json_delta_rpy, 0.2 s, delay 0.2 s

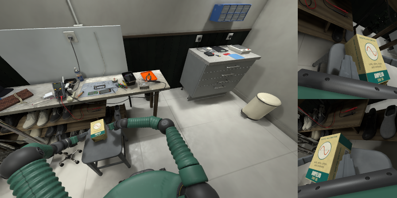R 646 221 515, 46 63 -63, 50 -77 -40, 0. L 611 405 515, 65 -42 -63, -19 -90 39, 0. Base. Head -14 45. Camera 113 -17 1317, 68 -17 -71, -24 -97 0

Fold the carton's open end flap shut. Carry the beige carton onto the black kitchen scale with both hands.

{"right": {"position": {"x": -2.1, "y": 8.3, "z": -3.4}, "rotation": {"roll": 0.0, "pitch": 0.1, "yaw": -0.4}}, "left": {"position": {"x": 2.9, "y": -10.2, "z": -4.0}, "rotation": {"roll": 0.0, "pitch": 0.2, "yaw": -0.6}}}
